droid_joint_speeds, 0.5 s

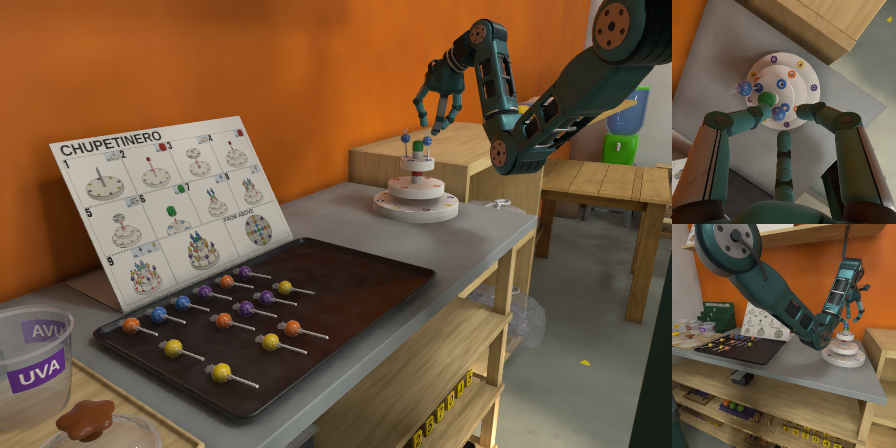R joints 16 42 111 25 -100 154, 603 -94 1046, 31 -7 -95, -87 -41 -26, 35, tips 0 -26 153, 22 13 152, -22 13 153. Torso joints 622. Base. Camera -361 792 1237, 80 -50 -33, -53 -85 -1

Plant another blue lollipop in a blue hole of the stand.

[-0.09, 0.27, -0.60, -0.27, -0.16, 0.33, 0.78, 0.000, 0.004, 0.000, -0.003, -0.002, 0.000, 0.003, -0.002, 0.000, 0.000, 0.000, 0.000, 0.000]
